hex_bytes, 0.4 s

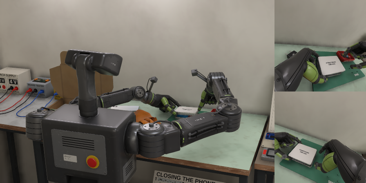R 275 732 1874, -37 91 18, 42 -1 91, 21, tips 15 22 124, 15 72 125, 6 44 75, -10 40 66, -22 39 59. L 170 772 1930, 74 56 -36, -40 -6 -91, 46, tips 14 -5 124, 15 -88 125, 6 -45 63, -10 -43 56, -22 -42 51. Base. Camera 1607, -1 33 94, 100 3 0

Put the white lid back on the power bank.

800800800800800800C808008008008008008008008008008008008008008008007AA8028367F982780BAD6800800800800800800800800800800800800800800800800800800
